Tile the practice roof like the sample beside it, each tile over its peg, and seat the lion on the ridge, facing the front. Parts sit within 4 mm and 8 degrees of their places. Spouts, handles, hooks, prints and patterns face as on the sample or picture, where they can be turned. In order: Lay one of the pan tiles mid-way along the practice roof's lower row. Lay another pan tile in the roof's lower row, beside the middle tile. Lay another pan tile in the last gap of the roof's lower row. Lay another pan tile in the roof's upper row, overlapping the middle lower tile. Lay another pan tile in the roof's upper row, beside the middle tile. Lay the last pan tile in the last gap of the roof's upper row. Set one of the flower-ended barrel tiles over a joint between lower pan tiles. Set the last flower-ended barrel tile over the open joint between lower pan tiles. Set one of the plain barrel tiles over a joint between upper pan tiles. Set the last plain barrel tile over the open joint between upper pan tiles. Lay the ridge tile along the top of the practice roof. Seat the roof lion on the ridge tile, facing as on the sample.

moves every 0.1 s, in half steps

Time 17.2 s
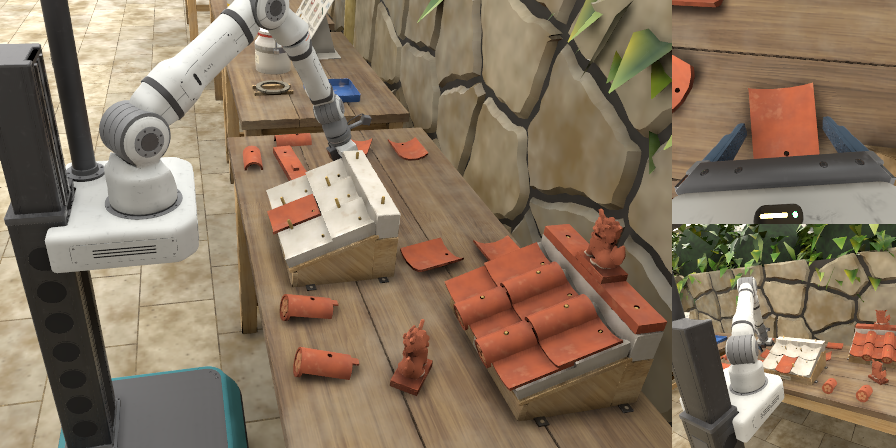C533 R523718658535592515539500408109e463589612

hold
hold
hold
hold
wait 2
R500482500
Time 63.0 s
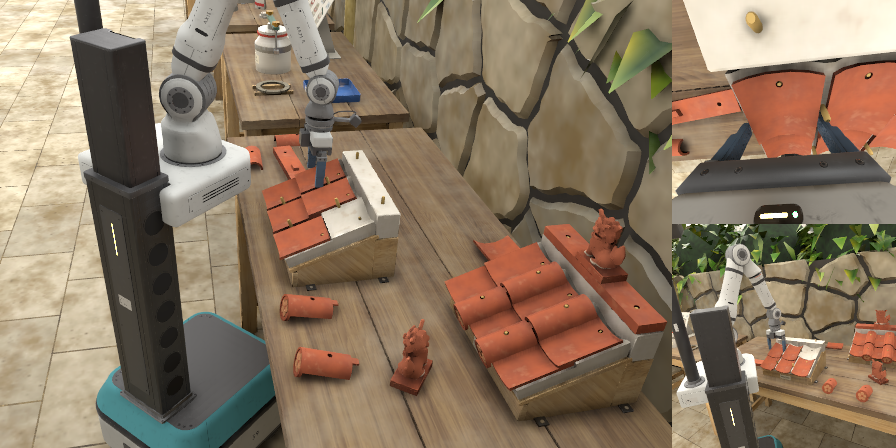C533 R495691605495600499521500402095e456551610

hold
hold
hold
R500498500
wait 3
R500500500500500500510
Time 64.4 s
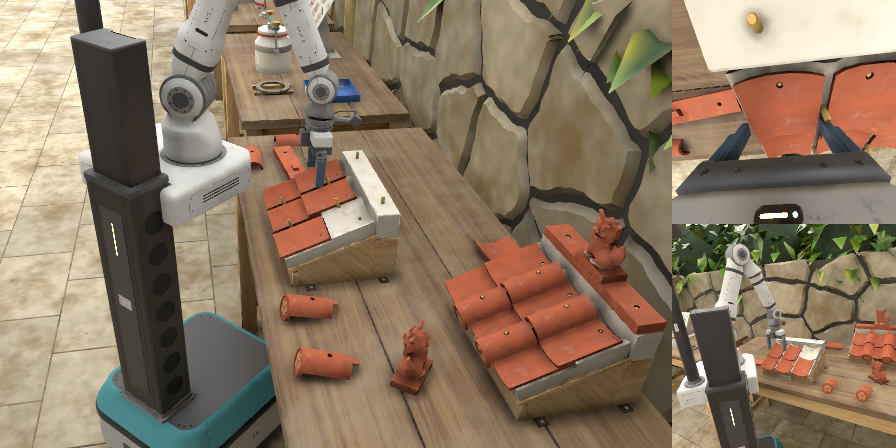C533 R495691605495600499520500402099e456550611

R496488500
R492472499500502500511
R500448494499504497500
R520430488497506497500
R559426480495516492500
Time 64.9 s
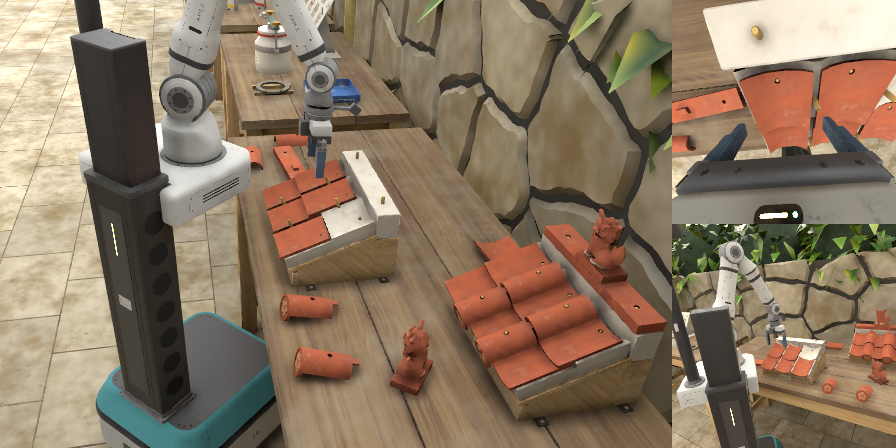C533 R495682604496600499518499402110e446547612

R594436474493530484500
R619454469494540472500
R631470467496542462500
R633486468501544453500
R633502468506544453500
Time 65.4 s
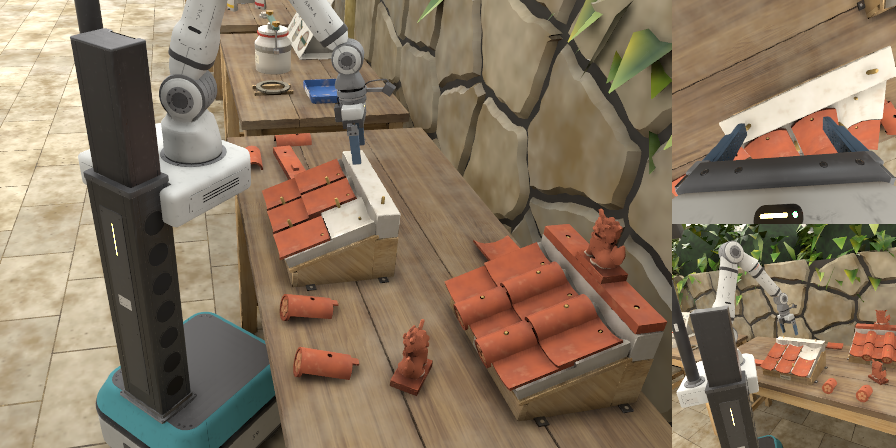C533 R524671596520598493485496401110e448548611

R631520467510542459500
R628534468515542467500
R624546469518542477500
R617556468517544485500
R612562471516544491500
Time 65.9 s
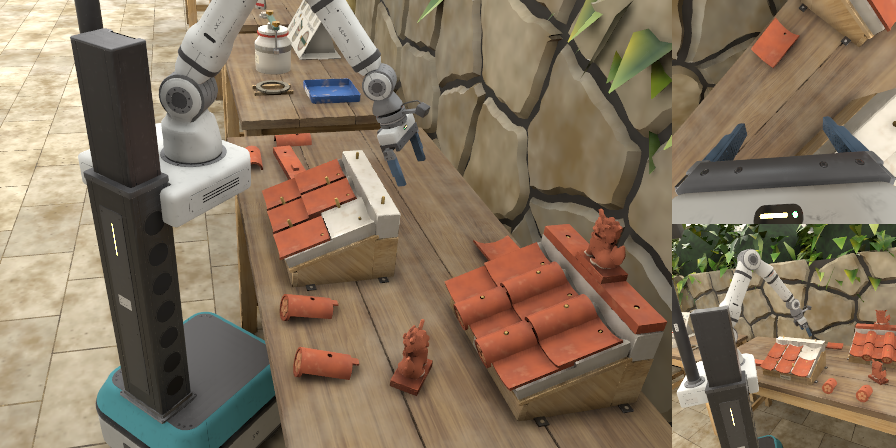C533 R553678589540591492453514413110e470559605

R610566472514544497500
R603562472509544505500
R597558471501544515500
R588550472493542519500
R579542473488538519500
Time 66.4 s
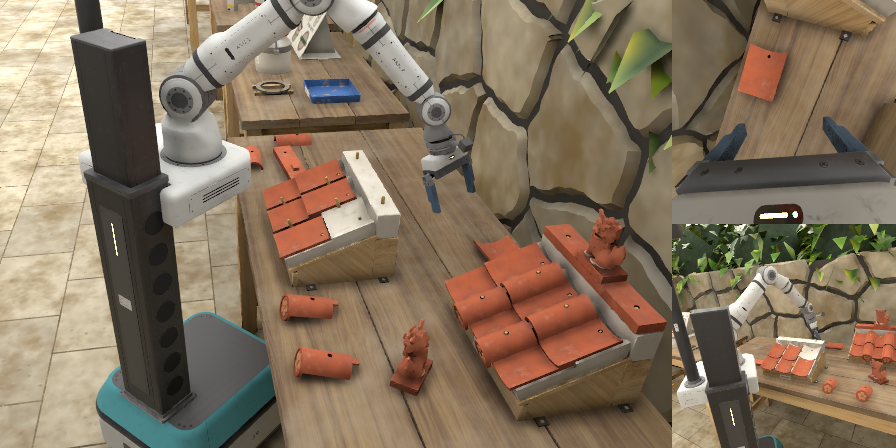C533 R582694581529594482420513441110e495580603

R572536474487534516500
R569532477487532512500
R566530479486530508500
R566530479488528504500
R561530481492522499500
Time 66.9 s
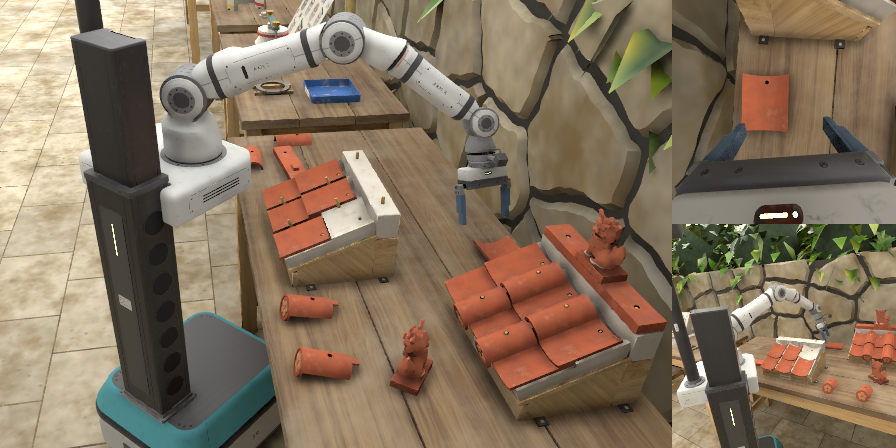C533 R600702575511593466406499465110e511607605

R556532483495514496500
R544530485495508496500
R533530487497506497500
R521528489
R512524492
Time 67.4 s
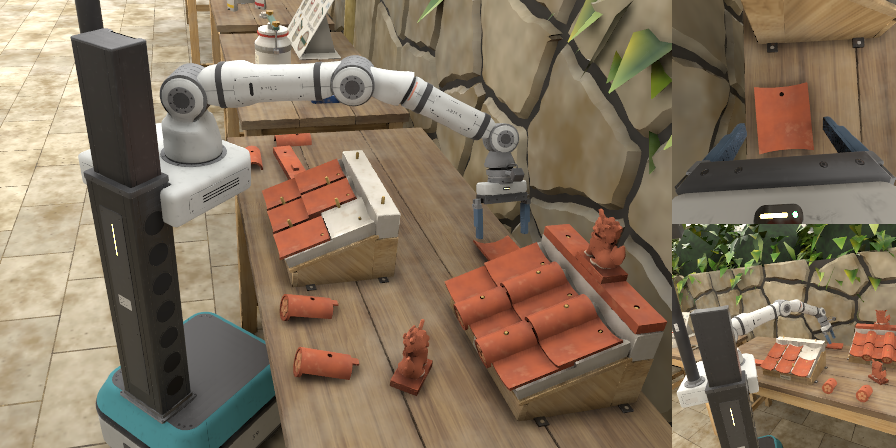C533 R611710572510592462403500474110e516629604

R506514496
R503506499
hold
hold
R499508497
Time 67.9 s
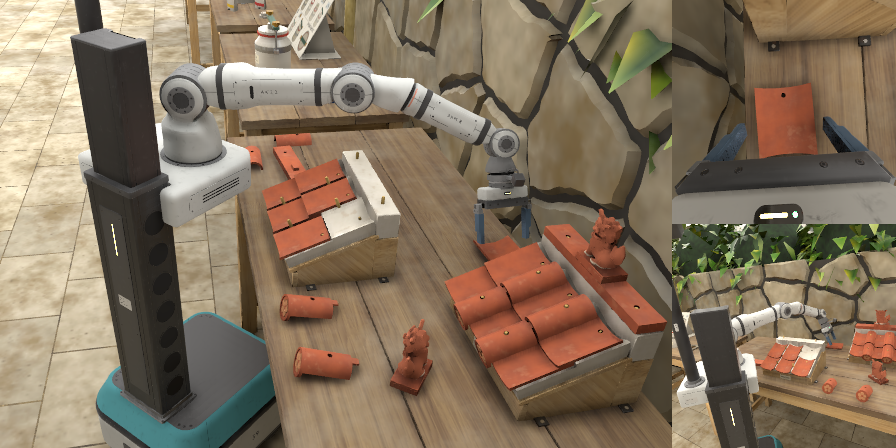C533 R611713571511592462404500474110e517632604

R497518497502500501500
R498526495
R500524494
R500516496
R499508497
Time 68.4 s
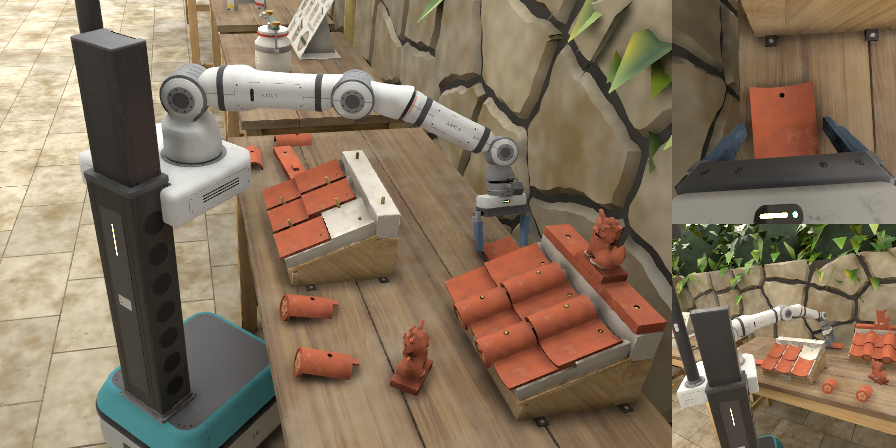C533 R611718570510592463404500474110e517636603

hold
hold
R500500500500500500476
hold
hold
hold
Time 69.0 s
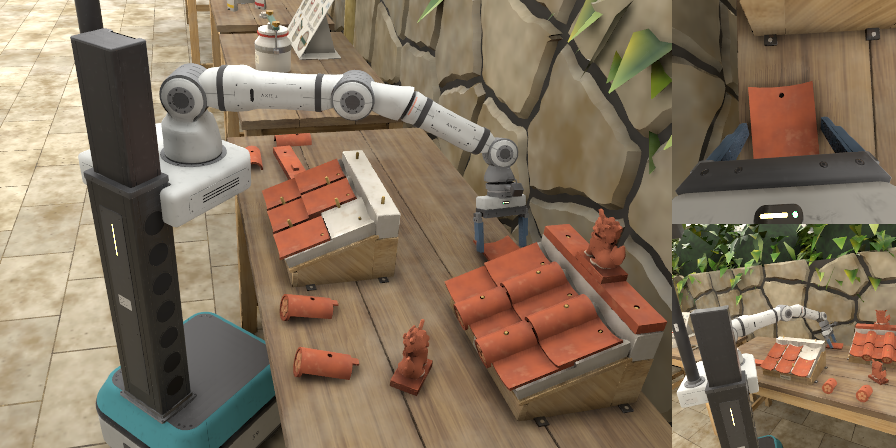C533 R611718570510592463404500474104e517636603

hold
R500500500
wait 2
R500484500
R496468499500498500500
R488446498501496498500
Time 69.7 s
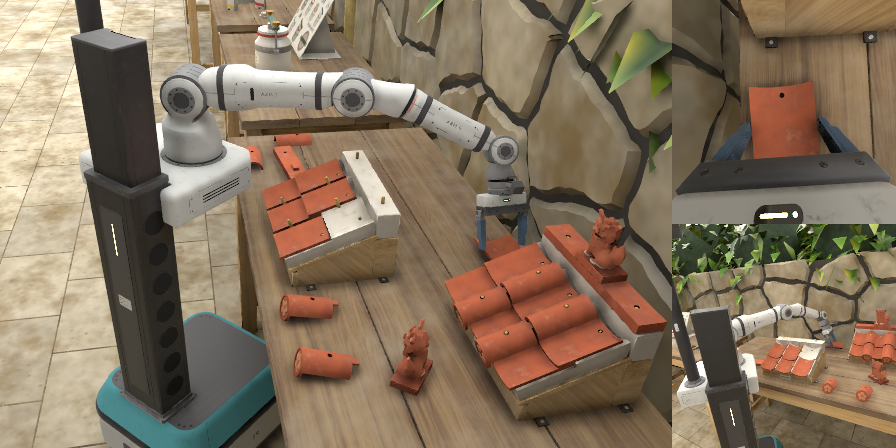C533 R611716570510592463404500473095e517633603

R478436496503494499500
R468428494505488498500
R460430493507482494500
R455430495508474490500
R450434496510470487500
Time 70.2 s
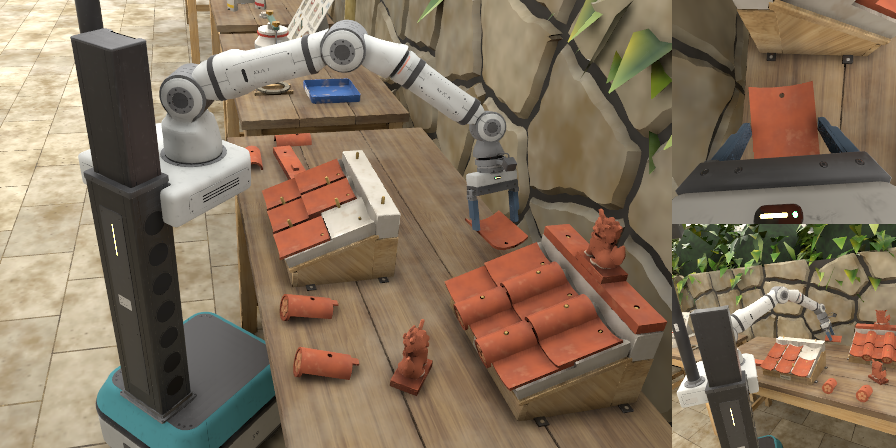C533 R603699569519593469408506461095e509604600

R447436492510468485500
R443436491508466484500
R437434491506464485500
R431434490501464487500
R422432487495464492500
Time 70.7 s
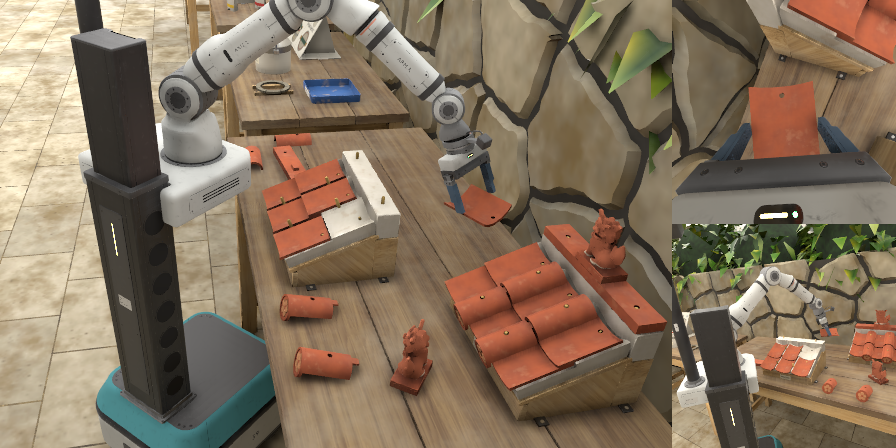C533 R587682567540590484426520436095e490577596

R414434484488462498500
R408438483485464505500
R406444483481464510500
R402452481480466512500
R398462480480466512500
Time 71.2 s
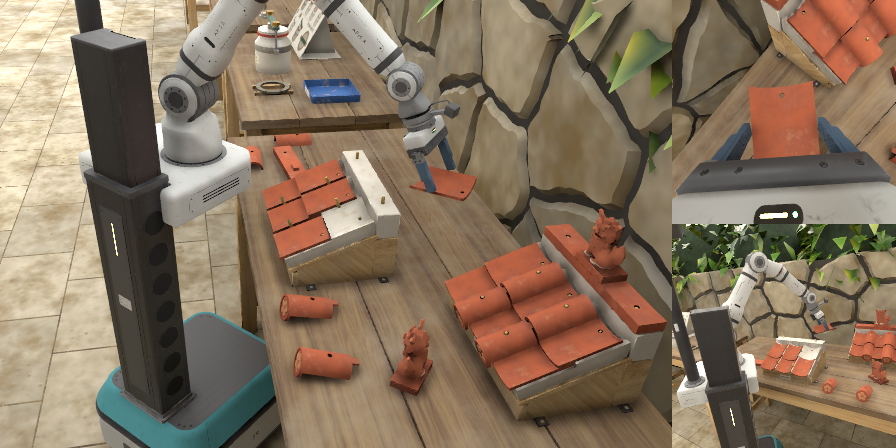C533 R564667562542589485450509414095e470559596

R395470478483466511500
R395478478486464509500
R402488481489466506500
R414496484493470502500
R430504488499474497500
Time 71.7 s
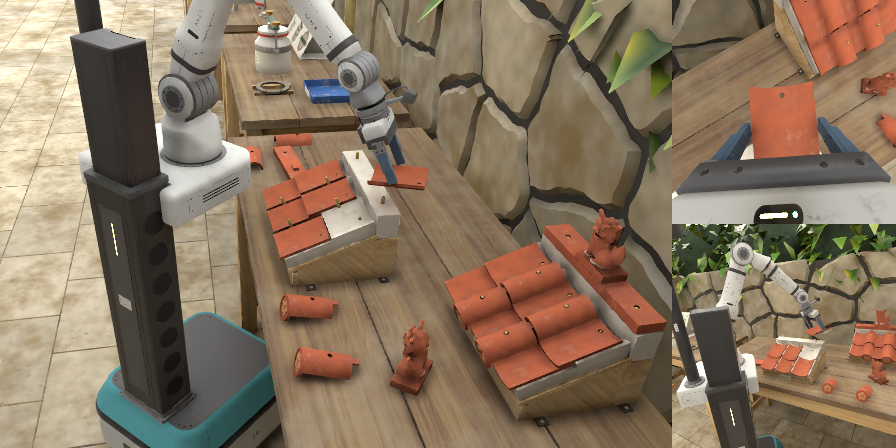C533 R538663557542590487477496403095e451550598

R442506490502476494500
R450506491504478491500
R453506494504480489500
R455508495503480486500
R453510494504478484500
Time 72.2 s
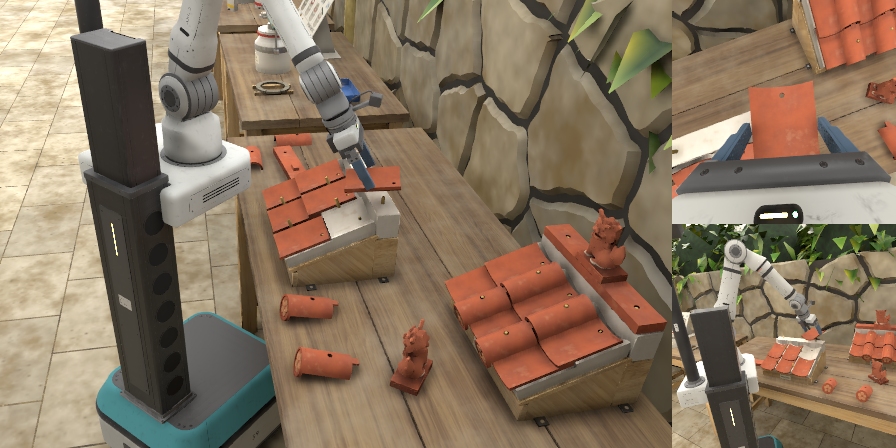C533 R525665555551586498496500400095e443548596

R449516493505476483500
R443520491504476478500
R433530489502476477500
R430538488500476478500
R442546490499482487500
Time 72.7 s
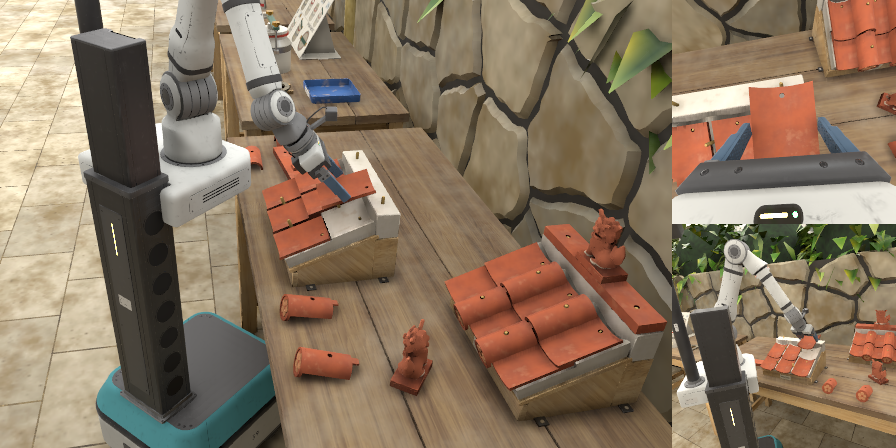C533 R510671553564575512517502401095e440550586

R457548494498490493500
R479542498497496497500
R493532502
R500516500
hold
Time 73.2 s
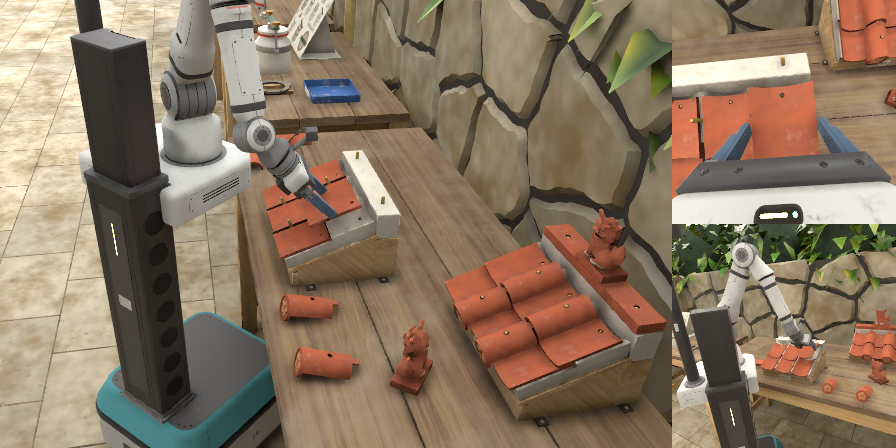C533 R504680552567573514521500402095e443554577

R500498500
hold
R502500501500498500500
R506504502
R510510506501496498500
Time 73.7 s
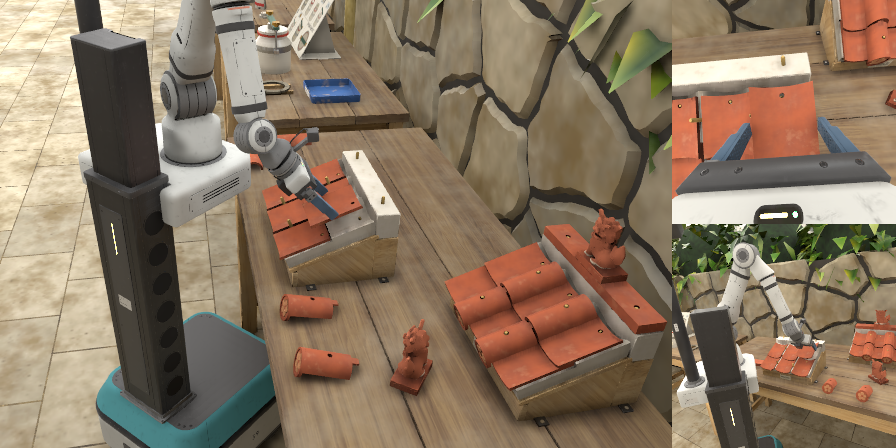C533 R505681552566573515522500402095e443554577

R513520505
R514528503
R512530502
R509528504
R507522503
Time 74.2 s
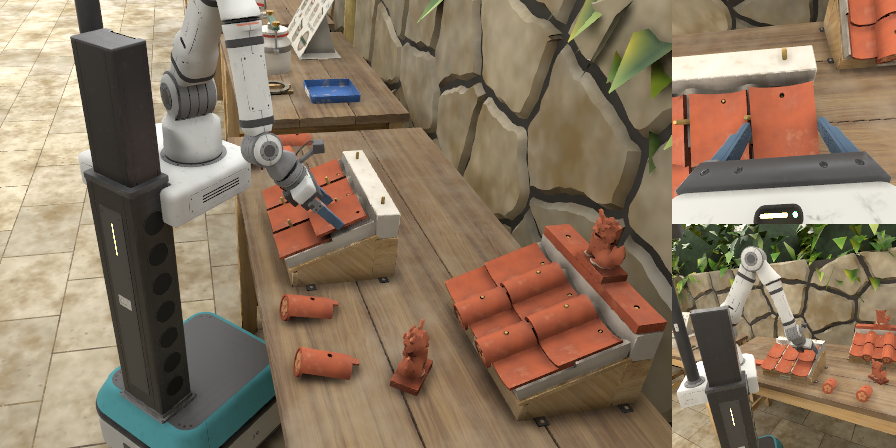C533 R508688553567573516523500403095e449559572

R506516502
R504510501
R504506501
R502504501
R501504503
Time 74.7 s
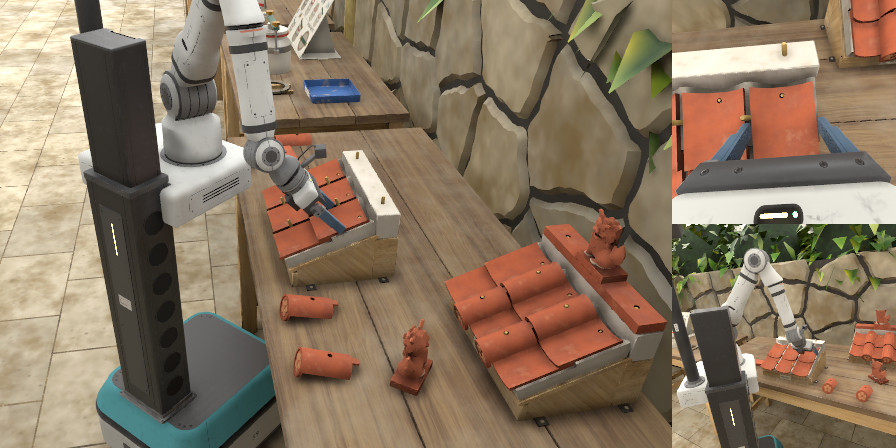C533 R509690554567573516523500403095e451560570

R501504503502500501500
hold
hold
R500500500500500500500
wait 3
R502500501500500500510
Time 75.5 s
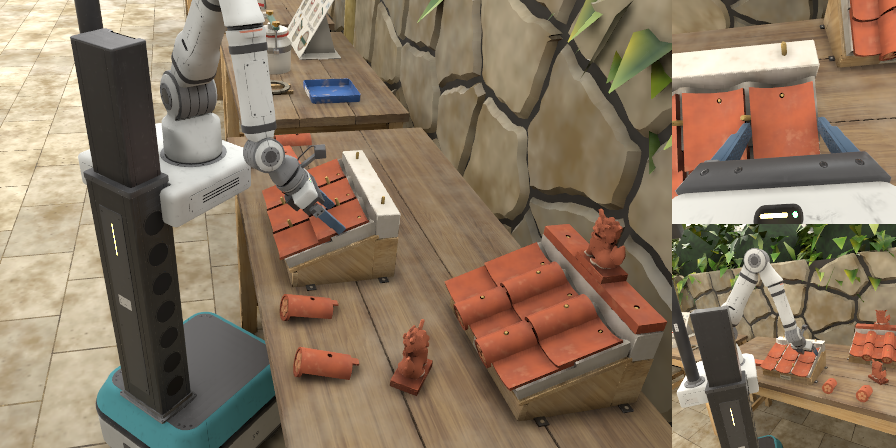C533 R509690554567573516522501403095e451560570

R502500501500500500504
hold
hold
hold
hold
hold
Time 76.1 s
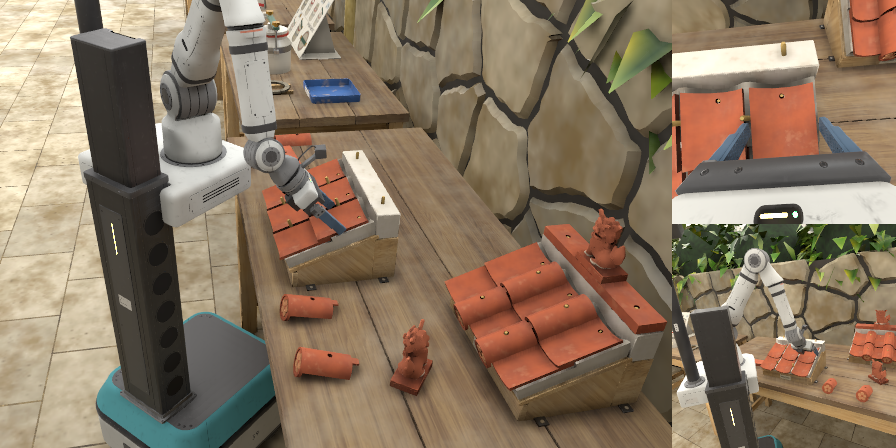C533 R509690554567573516522500403099e451560570

hold
R496488499
R490474494499500502479
R484456475498500506500
R484454453498500512500
R490474427487502529500
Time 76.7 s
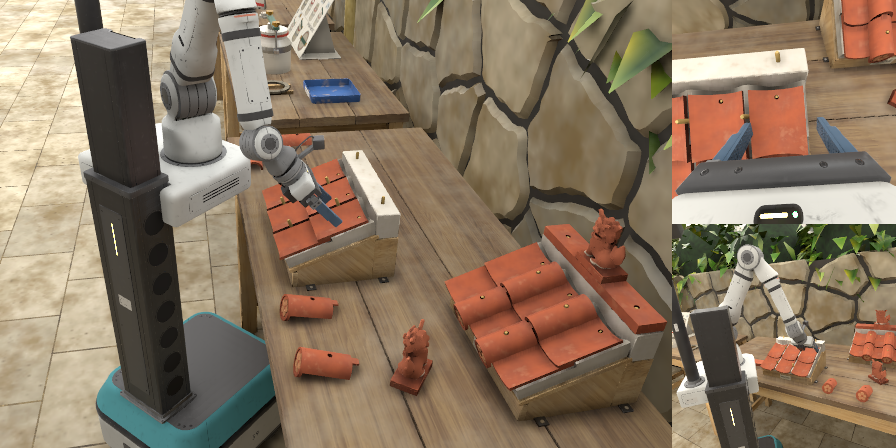C533 R506683549564576515523500403088e445556574

R493500414476506544500
R500512412467510545500
R501516419463512539500
R502514430465510529500
R503510437466508521500
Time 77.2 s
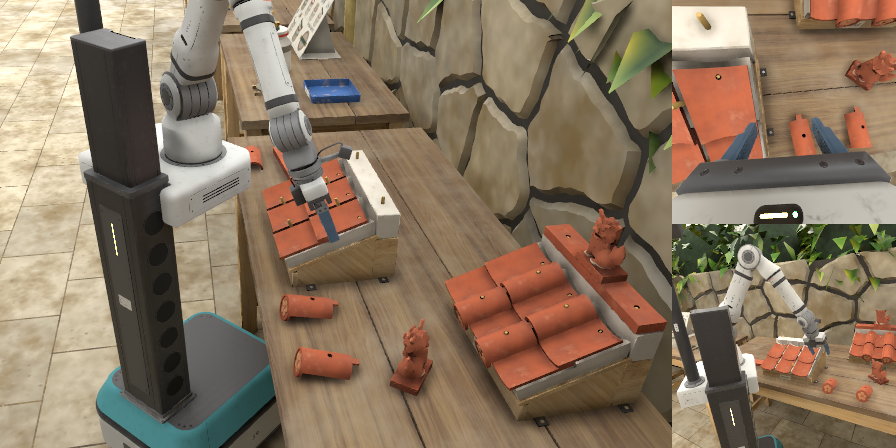C533 R505685528535593489518482403078e449556577

R504508441471508514500
R505506442477506508500
R505508427481506504500
R505512405486506503500
R508518387492504505500
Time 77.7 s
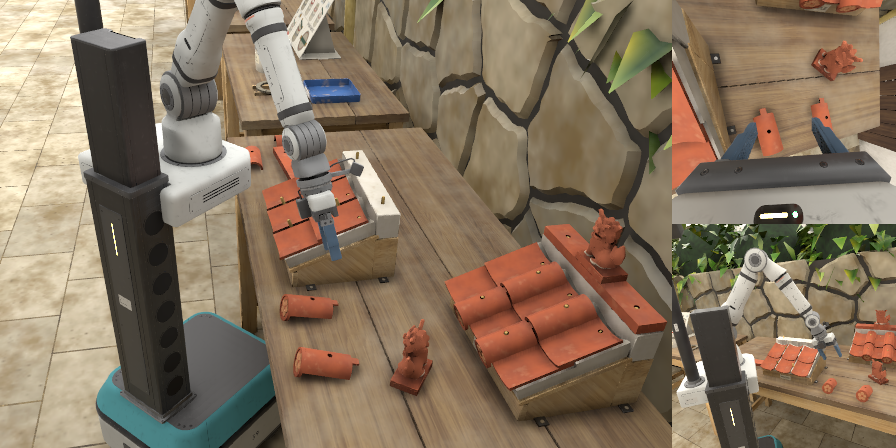C533 R507686513528591470515465407078e454561572

R507524383499504508500
R505530394511504517500
R501530415521504530500
R498530435523506539500
R493528446524506544500
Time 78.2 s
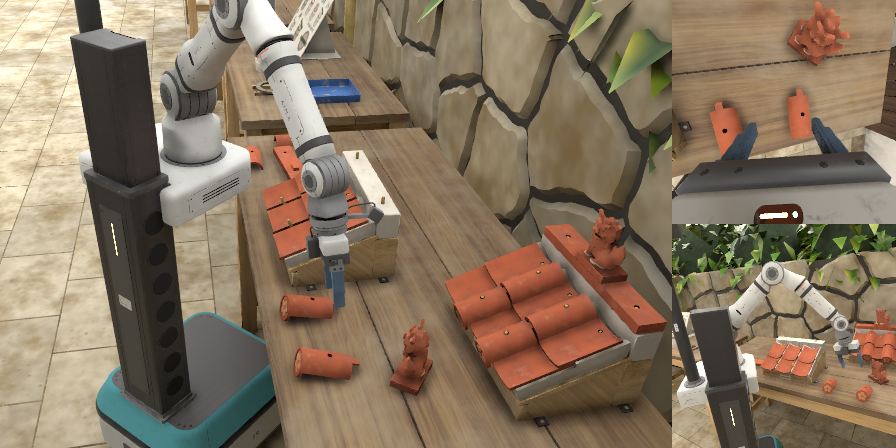C533 R508694485508597479517478404078e462577555

R492528454520506547500
R493528458516506547500
R493530463511504543500
R492532465509504538500
R490538466504504529500
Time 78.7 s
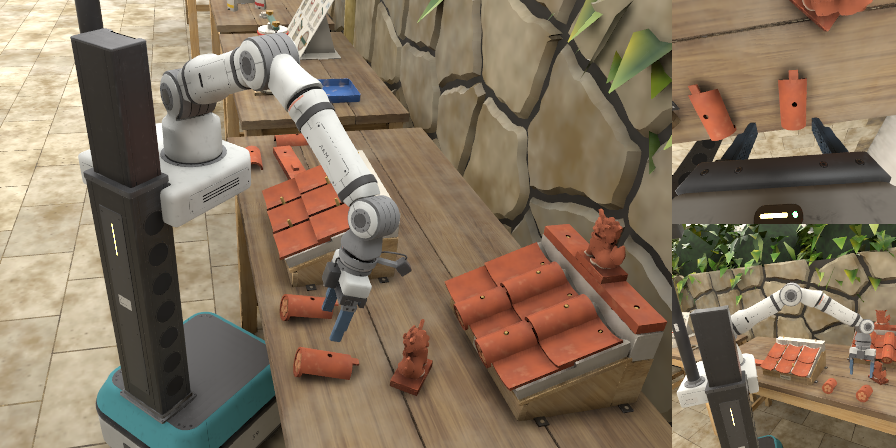C533 R506701474470595493517499401078e474603543

R492544471501502520500
R493540480498500510500
R494530489
R497516497
R501504498500500500500
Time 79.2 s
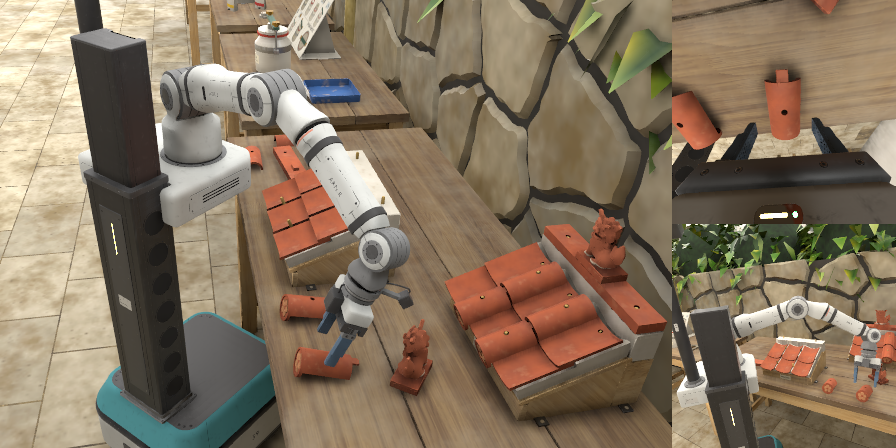C533 R505710470460592494516500401078e477616539

hold
hold
R494514500500504500500
R490528498498506499500
R488538498
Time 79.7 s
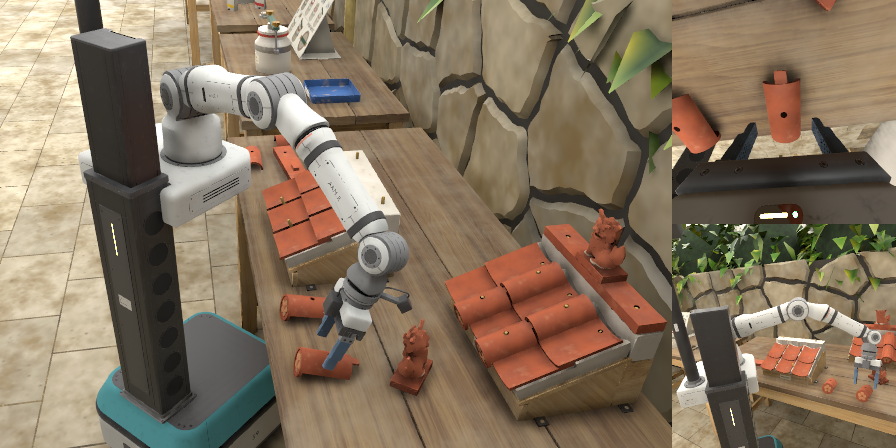C533 R504713469460592494514500401078e477618538

R490538498
R492532499
R494524500
R496514499
R498506499
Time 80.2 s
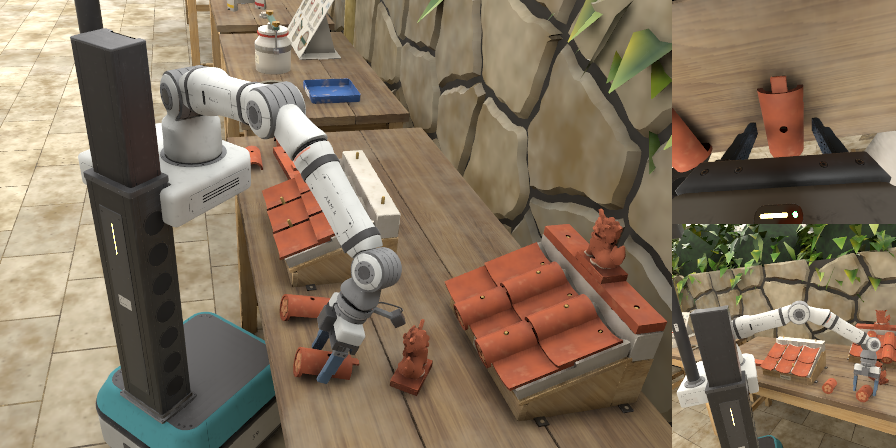C533 R502720469460592494514500401078e476621537

hold
hold
R500500500500500500468
hold
hold
hold
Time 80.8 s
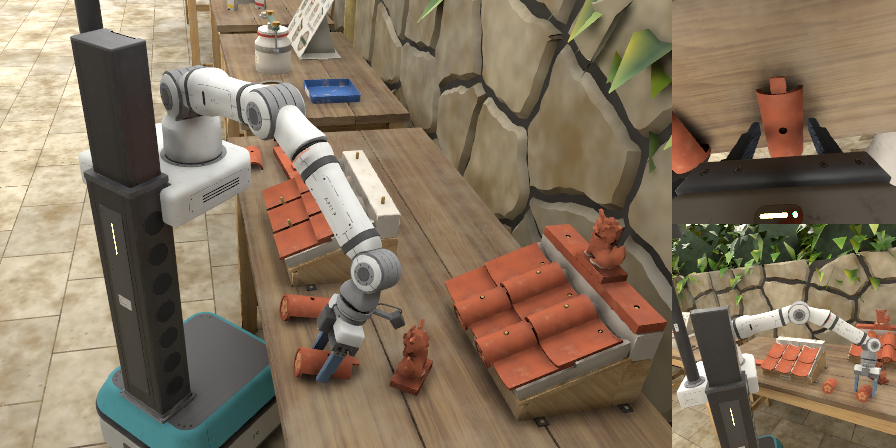C533 R502721469461592494514500401064e476622537

hold
hold
hold
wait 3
R501482503
R501464503501502498500
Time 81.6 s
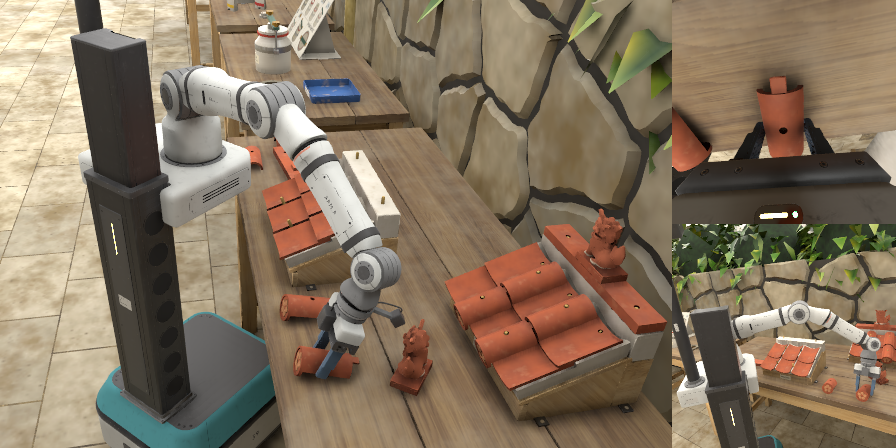C533 R502719469461592494514500401055e476621537

R497446507497502490500
R495442513492504482500
R496444516486504469500
R498452516481504460500
R495460517477504455500
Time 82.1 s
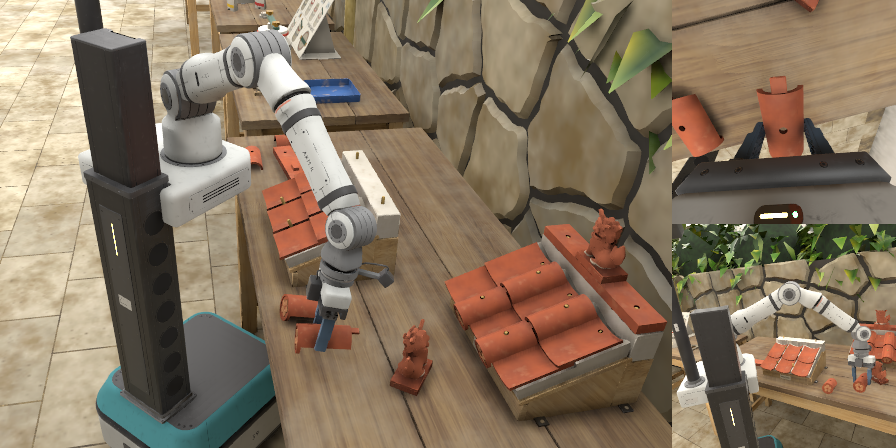C533 R501706472483597485509486401055e469598542

R496460520476504452500
R495458524475504449500
R488452530474506451500
R474444550478510462500
R460436570489516472500
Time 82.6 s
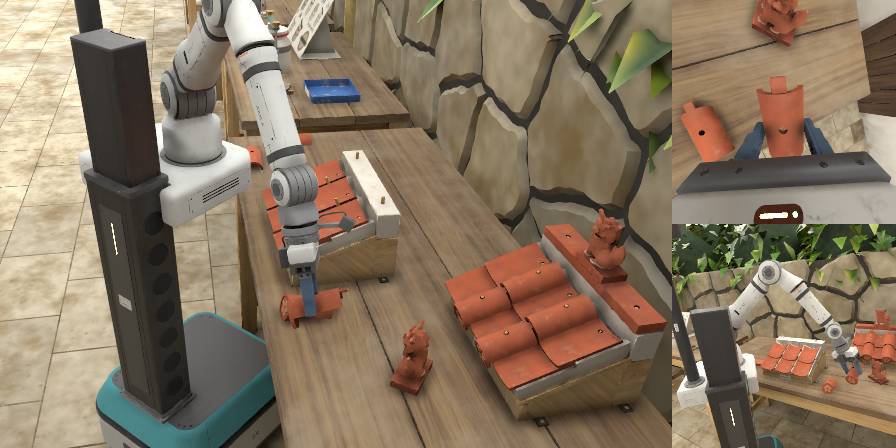C533 R498695480517592466495466406055e455574554

R445440590509520488500
R437450602525522501500
R437462606543520506500
R443468602549516500500
R453472589542512493500
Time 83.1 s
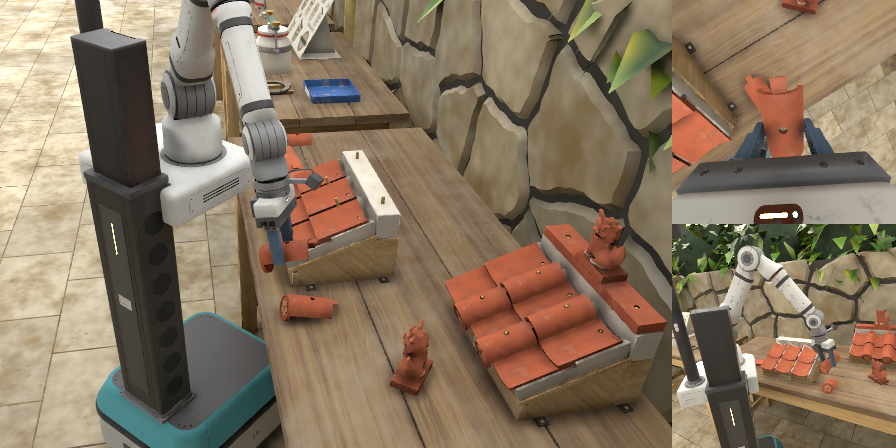C533 R482683507517598487475492403055e443558569

R464476572525508490500
R475484553511504494500
R483490532
R490496515503500499500
hold
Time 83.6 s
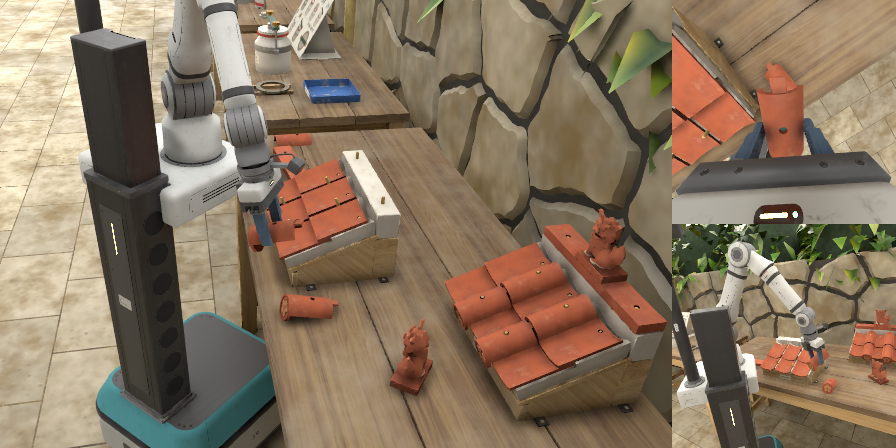C533 R476680516521598494472500404055e437553575

hold
hold
B498500500
B494500500
B487500500
B480500500
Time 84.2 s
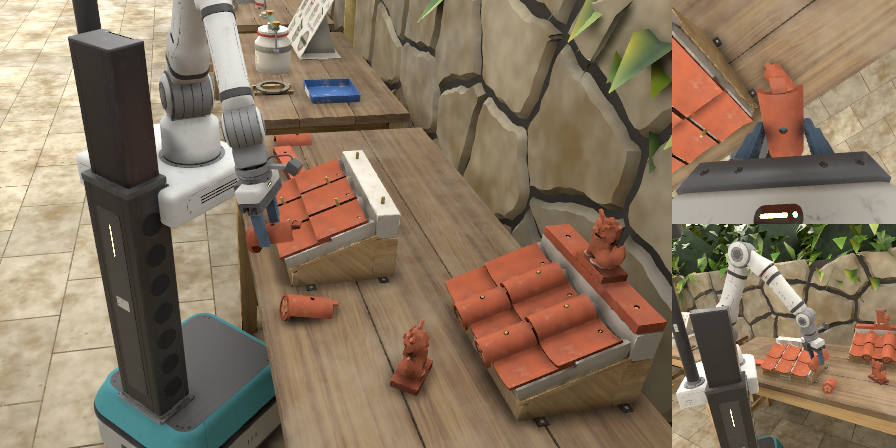C533 R475680515521598494473500404055e436553573

B474500500
B468500500
B462500500
B457500500
B454500499
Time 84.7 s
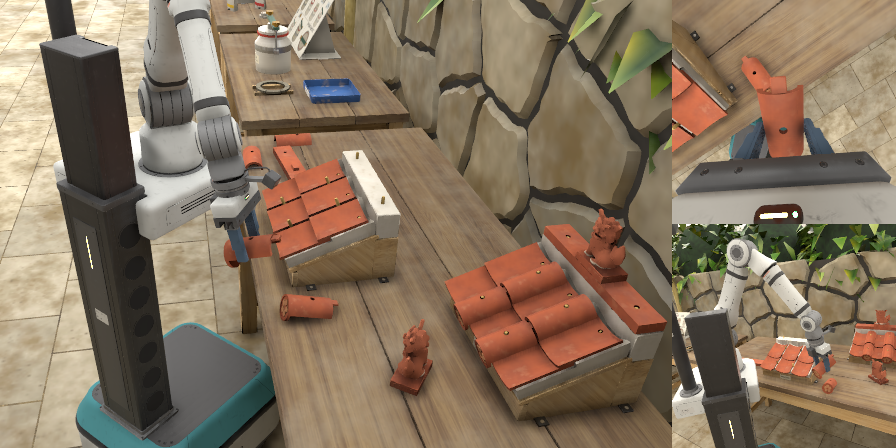C533 R465680500521598494473500404055e426553559

B452500499
B450500499
B449500499
B450500499
B452500499
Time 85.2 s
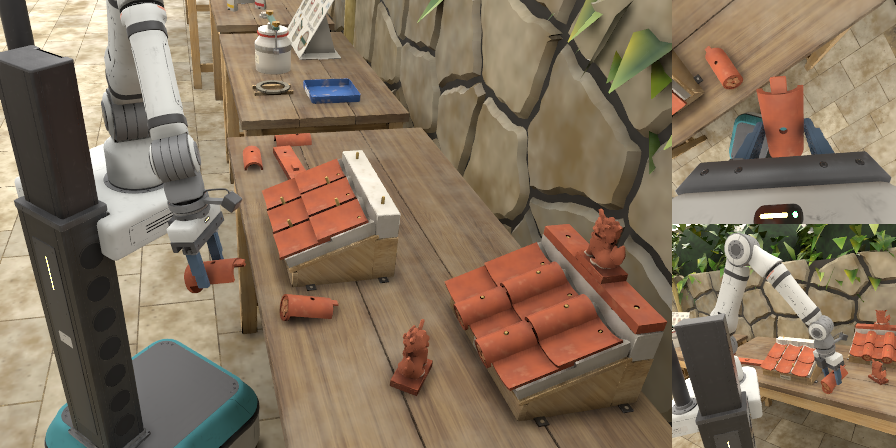C533 R450680480521598494473500404055e411553538

B454500499
B458500499
B463500499
B468500499
B474500499
